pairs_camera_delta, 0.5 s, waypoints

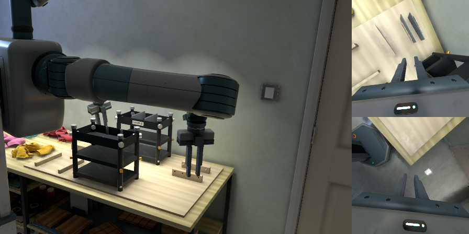R 65 209 1146, -5 96 26, 97 -2 25, 25. L -437 65 1830, 3 87 49, 75 -35 57, 28. Base. Camera 1511, 5 -96 -26

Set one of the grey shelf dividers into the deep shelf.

R: position x=+0 y=+0 z=+0 rotation rx=+0.0 ry=+0.0 rz=+0.1 | L: position x=-64 y=+50 z=+142 rotation rx=-6.2 ry=-20.3 rz=-10.2 | base forward=+0 left=+0 turn_left=+0.0
